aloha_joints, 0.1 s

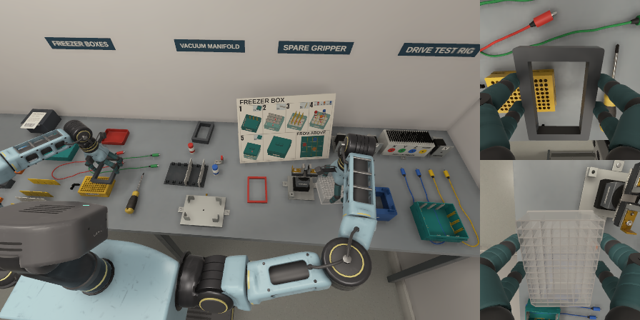R joints -21 103 23 76 -79 94 163, 418 -573 210, 0 0 -100, 99 15 0, 78, tips 19 -47 131, 19 47 131, -19 47 131, -19 -47 131. L joints 111 58 -120 95 -81 77 -59, 501 320 110, 1 1 -100, -2 -100 -1, 80, tips 19 46 131, 19 -50 131, -19 -49 131, -19 47 131. Torso joints 707. Base. Camera -9 -311 943, 57 8 -82, 9 -100 -3
[1.935, 1.015, -2.087, 1.651, -1.408, 1.352, -1.025, 0.71, 0.019, 0.046, 0.131, 0.019, -0.050, 0.131, -0.019, -0.049, 0.131, -0.019, 0.047, 0.131, -0.368, 1.796, 0.405, 1.331, -1.373, 1.646, 2.839, 0.70, 0.019, -0.047, 0.131, 0.019, 0.047, 0.131, -0.019, 0.047, 0.131, -0.019, -0.047, 0.131, 0.707, 0.000, 0.000, 0.000]

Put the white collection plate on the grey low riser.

[1.944, 0.910, -2.075, 1.793, -1.392, 1.318, -1.106, 0.58, 0.019, 0.033, 0.131, 0.019, -0.026, 0.131, -0.019, -0.027, 0.131, -0.019, 0.026, 0.130, -0.366, 1.795, 0.405, 1.332, -1.374, 1.647, 2.839, 0.56, 0.019, -0.034, 0.131, 0.019, 0.027, 0.131, -0.019, 0.027, 0.131, -0.019, -0.028, 0.131, 0.707, 0.000, 0.000, 0.000]
